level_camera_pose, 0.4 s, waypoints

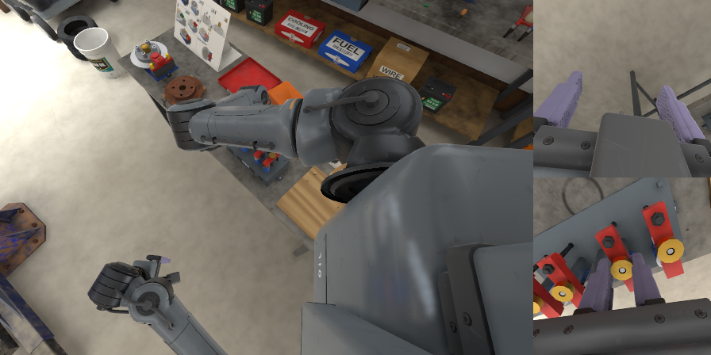R -14 852 486, 0 100 0, 51 0 -86, 26. L -301 717 -23, 0 100 0, 9 0 100, 94. Base. Head -85 68. Camera 1019, 0 93 38, 100 0 0
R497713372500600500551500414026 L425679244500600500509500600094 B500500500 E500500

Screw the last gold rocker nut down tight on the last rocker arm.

R497713372499600500550500413041
